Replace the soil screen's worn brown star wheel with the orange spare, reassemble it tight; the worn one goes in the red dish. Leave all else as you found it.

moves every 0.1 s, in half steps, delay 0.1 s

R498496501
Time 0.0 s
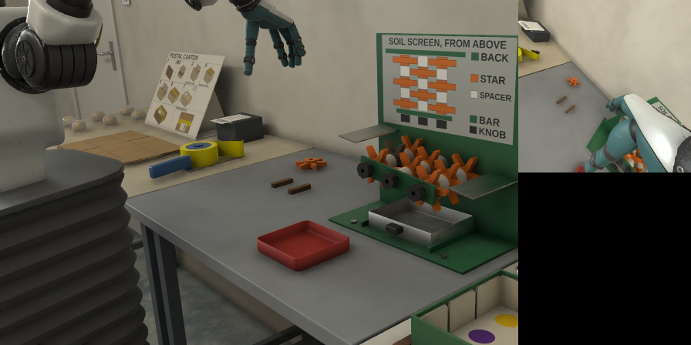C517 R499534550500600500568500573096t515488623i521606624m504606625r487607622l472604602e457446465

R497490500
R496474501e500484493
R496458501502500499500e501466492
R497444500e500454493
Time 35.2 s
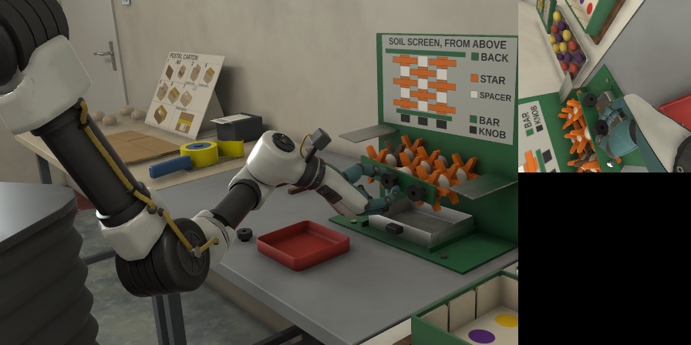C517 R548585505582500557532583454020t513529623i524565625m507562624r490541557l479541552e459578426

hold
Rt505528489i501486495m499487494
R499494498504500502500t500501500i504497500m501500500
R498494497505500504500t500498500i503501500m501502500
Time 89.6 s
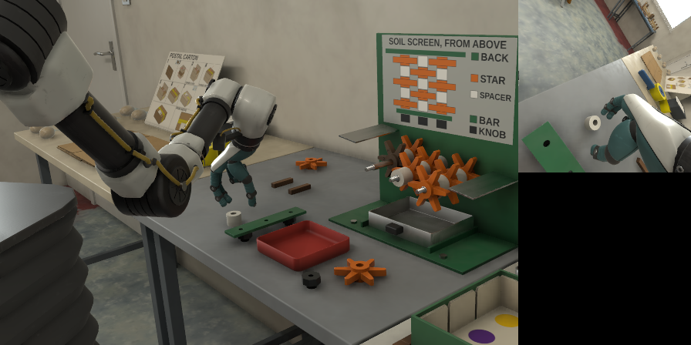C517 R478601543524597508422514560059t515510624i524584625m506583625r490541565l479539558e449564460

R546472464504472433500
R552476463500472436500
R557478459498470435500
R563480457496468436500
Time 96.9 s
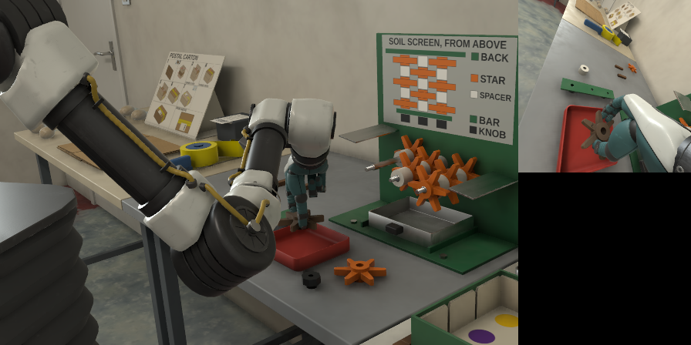C517 R508598504500600500491500600041t515519624i523574625m507574625r490542556l478542551e480567409

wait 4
R500516500
R502536499500502497500
R500548500
R497544500
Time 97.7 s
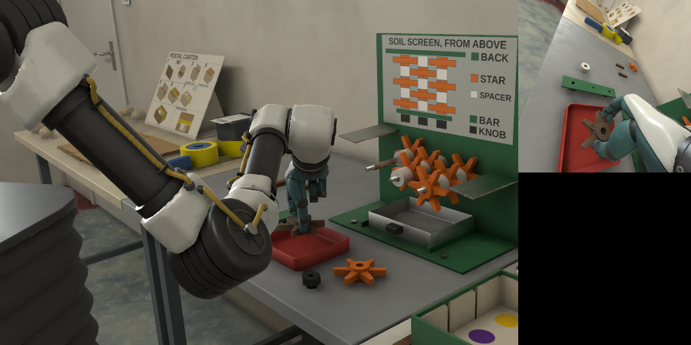C517 R508601504501600500492500600041t515519624i523574625m507574625r490542556l478542551e478569409

R497536500
R499528498t500516497i500493499m499492498r500501500
R500512500500502500500t500506499i500498499m500497499
R498502501500504500500t500499500i500501500m500501500r500499500
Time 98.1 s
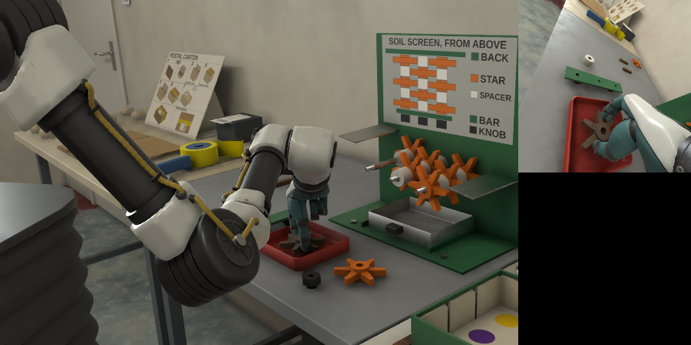C517 R508610504501600500492500600041t515519624i523574625m507574625r490542556l478542551e475571410

R497500500t500497500i500503500m500503500r500499500
Rt500496500i500505500m500505500
Ri500504500
Rt500498500
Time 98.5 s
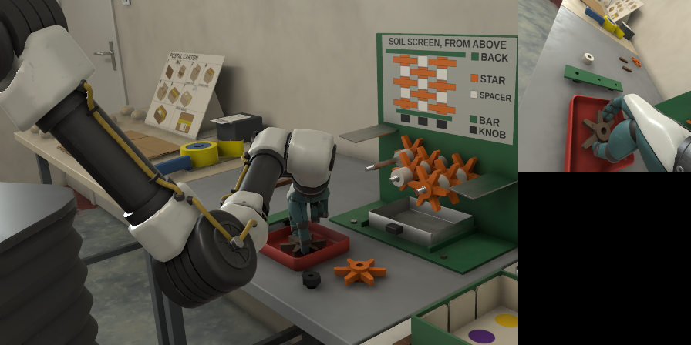C517 R508610503501600500494500600048t515515624i523578625m507578625r490542556l478542551e474572410

Rr500499502l500499501
R497484500i501501500m499500500r500499506l501498505
R499466498500502500500l500499503
R508448494500508500500l501498503
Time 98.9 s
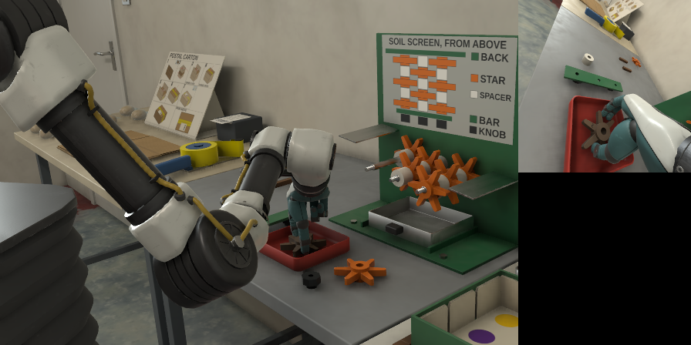C517 R508609503501600500494500600052t515513624i523580625m507580625r490541560l478540554e475571410

R521436488500520500500r500500502l501498503
R528438485500526500500t500496500i500504500m500504500r500500502
R530450483500528500500r500500502l500500502
R521468488500522500500r500500502
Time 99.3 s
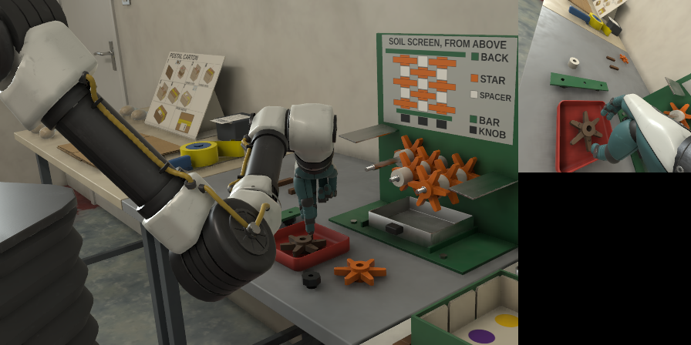C517 R513598501501600500507500600056t515511624i524582625m506582625r490541564l479538558e480567406

R510484493r500500502l500500501
Rl500500501
hold
Rl500501501
hold
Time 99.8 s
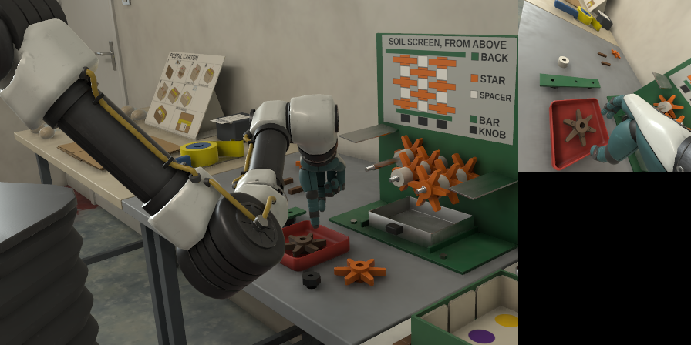C517 R515595500501600500514500599060t515509624i524584625m506584625r490541566l479538559e483565404

B504501503
B510502509
B517504515
R497500507498500501500 B525506521
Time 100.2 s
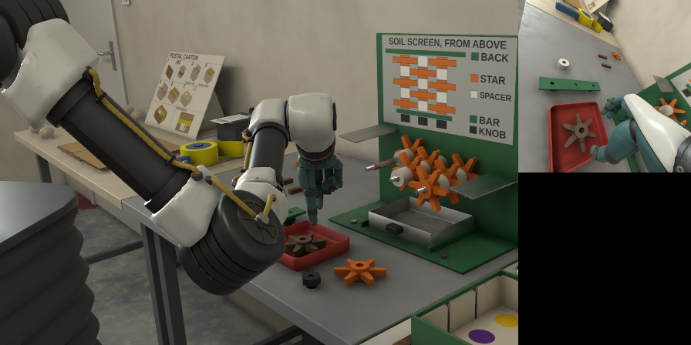C517 R514595504501600501513499599060t515509624i524584625m506584625r490541566l479539560e483565407

B531507526
B536508531
B541510535
B544511538
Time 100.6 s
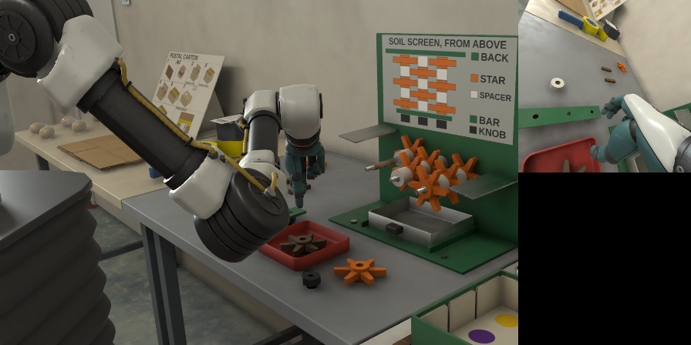C517 R508595530500600500504500600060t515509624i524584625m506584625r490541566l479539560e485565428

B547512541
B548512542
B549513542
B548512542
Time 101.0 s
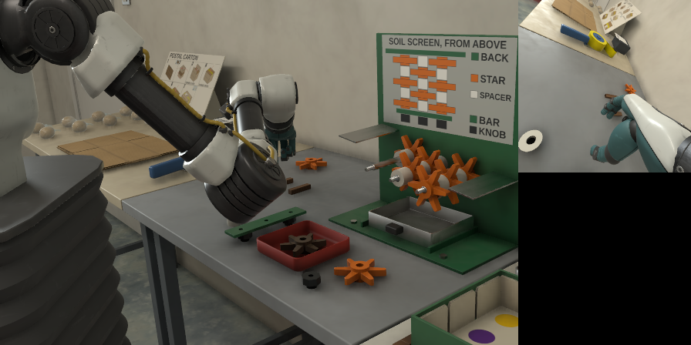C517 R495595565500600500492500600060t515509624i524584625m506584625r490541566l479539560e486565460

B547512540
B545511538
B541510535
B536509532
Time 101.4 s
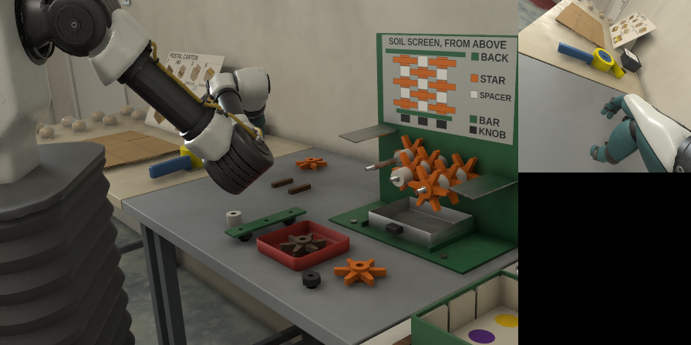C517 R479595598500600500480500598060t515509624i524584625m506584625r490541566l479539560e482565493

B531507527
B525505522
B518504516
B511503510
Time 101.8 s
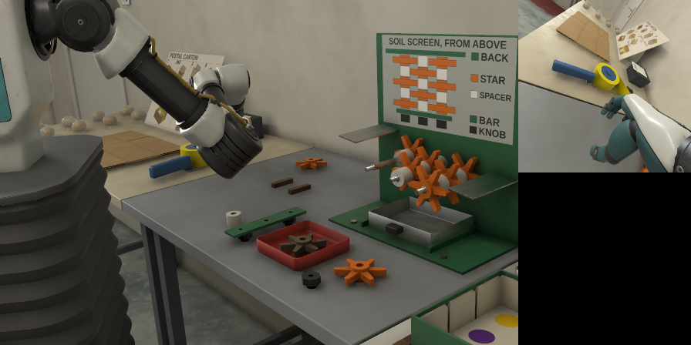C517 R466595618500600500473500596060t515509624i524584625m506584625r490541566l479539560e477565515

hold
hold
hold
hold
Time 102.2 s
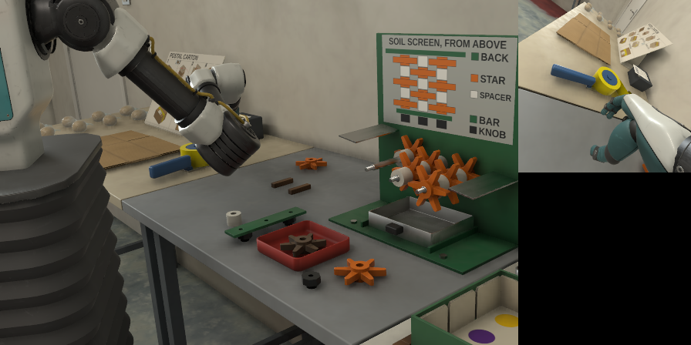C517 R464595620500600500472500596060t515509624i524584625m506584625r490541566l479539560e476565519

hold
hold
hold
hold
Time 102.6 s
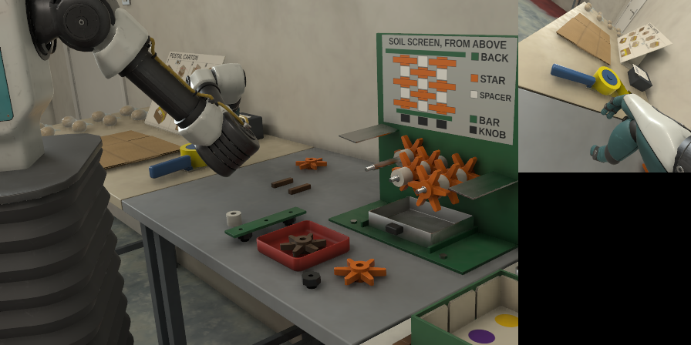C517 R464595620500600500472500596060t515509624i524584625m506584625r490541566l479539560e476565520

hold
R514488502500502500500
R532482507500504500500
R558482515500508500500
R578490520500512500500
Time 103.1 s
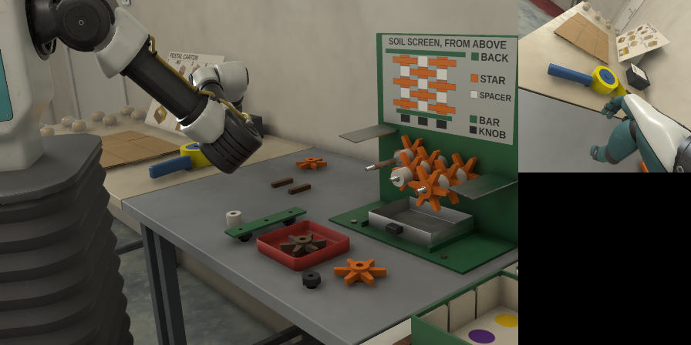C517 R467594621500600500473500596060t515509624i524584625m506584625r490541566l479539560e478563520

R600498526500518500500
R612502528502524499500
R619508528502532499500
R617510529502536499500
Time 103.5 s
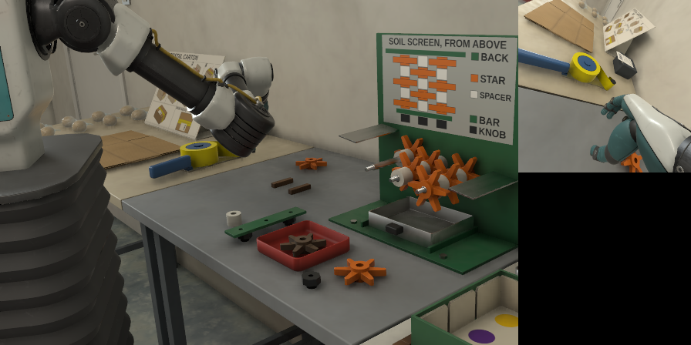C517 R486594626500600500484500599060t515509624i524584625m506584625r490541566l479539560e484556523

R612514528500536500500
R602518525499536498500
R588520520500534497500
R572520517500532497500
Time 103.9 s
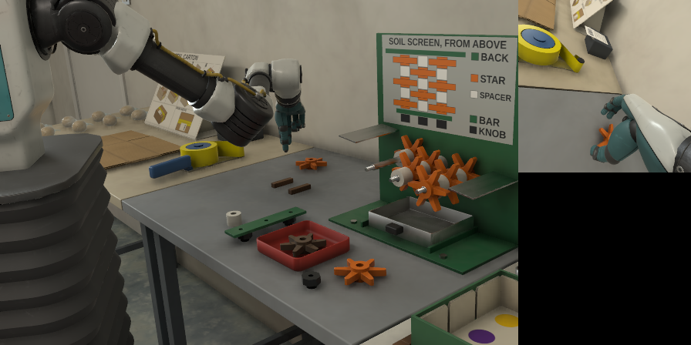C517 R509597632499600500508501600060t515509624i524584625m506584625r490541566l479539560e482553532

R553520511500526497500
R533520508502518499500
R515514504
hold
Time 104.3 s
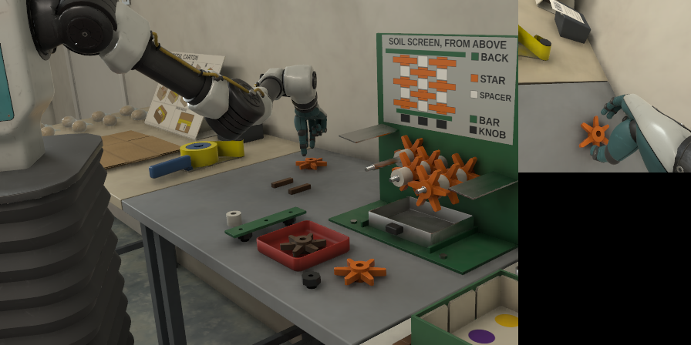C517 R521602635499600500526500597060t515509624i524584625m506584625r490541566l479539560e479552540

hold
hold
hold
hold
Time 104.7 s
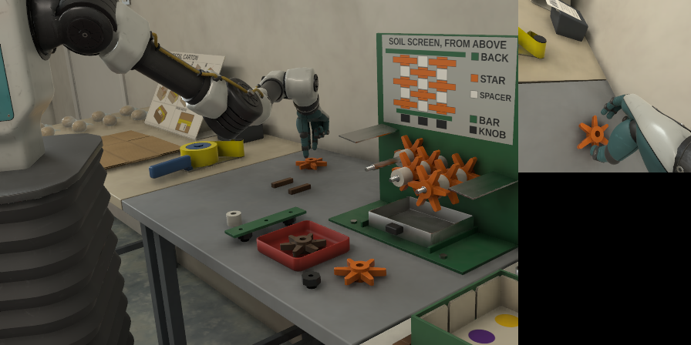C517 R522603635500600500527500596060t515509624i524584625m506584625r490541566l479539560e478552541

R498494497
hold
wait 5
R503512498499504498500
R509530499499506498500t500505500i500494500m500495500
